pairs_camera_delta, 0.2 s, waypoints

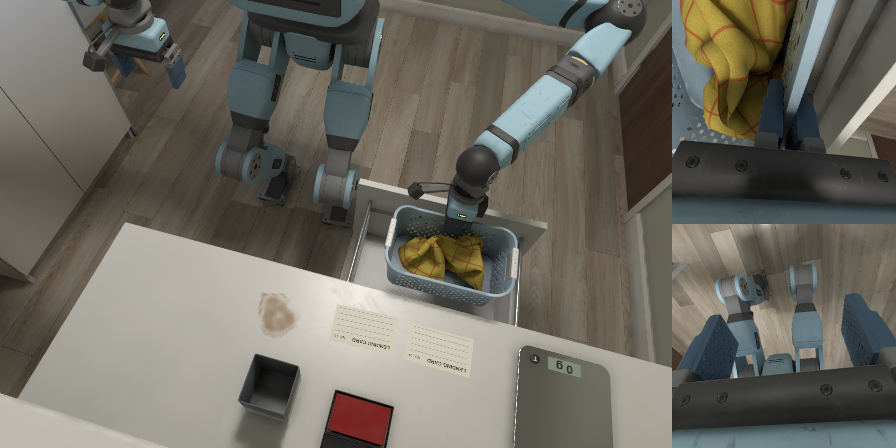R -345 -287 835, -3 51 86, -96 -24 11, 94. L 251 1 959, -6 62 78, 26 -75 61, 6. Camera 1659, 3 -51 -86

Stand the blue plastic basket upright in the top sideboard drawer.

R: position x=+0 y=+0 z=+0 | L: position x=-2 y=+21 z=+33 rotation rx=-0.5 ry=-0.1 rz=+0.1 grip=-6
